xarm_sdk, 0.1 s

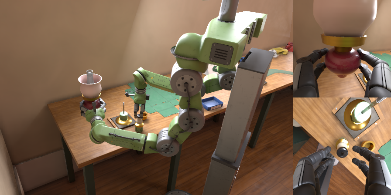R 441 -65 131, 0 0 -100, 42 -91 0, 53, tips 18 -35 146, 18 34 146, -18 35 146, -18 -35 146. L 593 173 263, 78 -63 1, -63 -78 0, 71, tips 19 45 147, 18 -43 146, -18 -41 147, -18 43 147. Base. Camera -195 954 972, 43 -74 -52, -85 -53 5
right.set_servo_cartesian([441.4, -65.5, 130.7, 179.9, 0.0, 25.0])
right.set_gripper_position(360)
right.move_thumb(18.4, -35.1, 146.2)
right.move_index(18.4, 34.2, 146.3)
right.move_middle(-18.4, 34.8, 145.9)
right.move_ring(-18.4, -35.3, 146.4)
left.set_servo_cartesian([593.2, 173.2, 263.1, 40.6, -89.6, 100.3])
left.set_gripper_position(480)
left.move_thumb(19.0, 44.6, 146.8)
left.move_index(18.4, -42.6, 146.5)
left.move_middle(-18.4, -40.6, 146.5)
left.move_ring(-18.4, 43.5, 146.6)
base.move(0.0, 0.0, 0.0)

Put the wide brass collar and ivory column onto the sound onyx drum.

right.set_servo_cartesian([441.9, -65.8, 96.1, 179.9, -0.2, 24.9])
right.set_gripper_position(355)
right.move_thumb(18.4, -36.1, 146.2)
right.move_index(18.4, 35.2, 146.3)
right.move_middle(-18.4, 35.8, 145.9)
right.move_ring(-18.4, -35.3, 147.4)
left.set_servo_cartesian([593.3, 173.0, 264.2, 35.1, -89.6, 105.8])
left.set_gripper_position(382)
left.move_thumb(17.5, 23.5, 143.8)
left.move_index(28.4, -7.6, 138.5)
left.move_middle(-8.4, -7.6, 138.5)
left.move_ring(-8.4, 7.5, 137.6)
base.move(0.1, 0.0, 0.0)
